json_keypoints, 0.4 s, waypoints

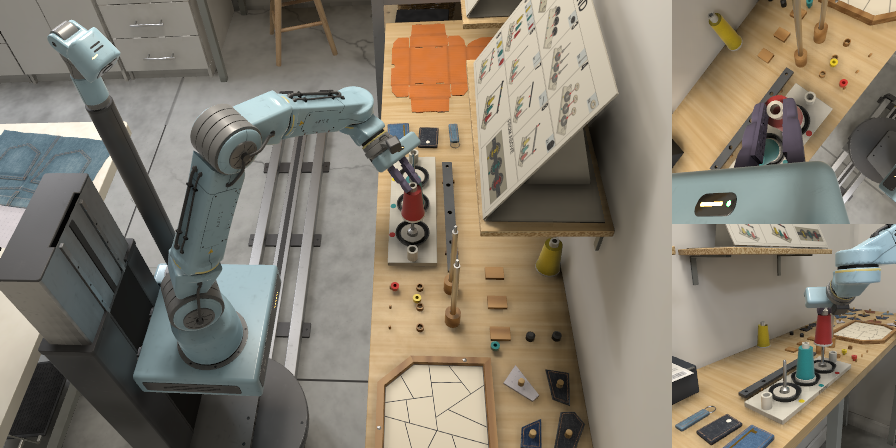R 514 208 190, 59 -55 -59, -69 -73 -1, 17. Base. Camera 538 -698 1169, -13 63 -77, 99 9 -10
{"arm": {"points": [442.9, 274.2, 260.8, 526.6, 222.0, 189.8, 501.0, 194.9, 189.4]}, "base": [0.0, 0.0, 0.000]}

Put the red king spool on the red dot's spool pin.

{"arm": {"points": [443.3, 274.9, 212.8, 521.2, 216.7, 141.7, 507.4, 201.9, 141.5]}, "base": [0.0, 0.1, 0.000]}
